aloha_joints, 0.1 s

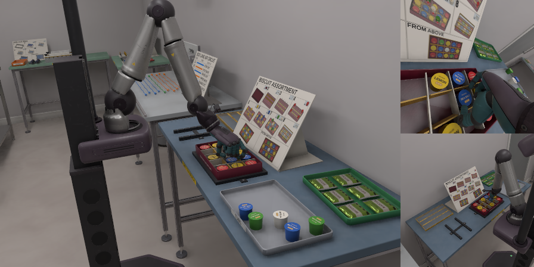R joints 7 31 -18 131 16 -17 8, 420 -186 891, 2 0 -100, 71 -70 1, 28, tips 17 17 107, 17 76 108, 6 45 66, -10 42 59, -22 41 53. Torso joints 710. Base. Camera -22 -1389 1460, 25 91 -34, 95 -29 -7
[0.130, 0.550, -0.318, 2.290, 0.274, -0.302, 0.147, 0.29, 0.017, 0.017, 0.107, 0.017, 0.076, 0.108, 0.006, 0.045, 0.066, -0.010, 0.042, 0.059, -0.022, 0.041, 0.053, 0.710, 0.000, 0.000, 0.000]

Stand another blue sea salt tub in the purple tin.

[0.236, 0.454, -0.312, 2.276, 0.181, -0.212, 0.125, 0.28, 0.017, 0.017, 0.107, 0.017, 0.075, 0.108, 0.006, 0.044, 0.071, -0.010, 0.042, 0.061, -0.022, 0.041, 0.055, 0.710, 0.000, 0.000, 0.000]
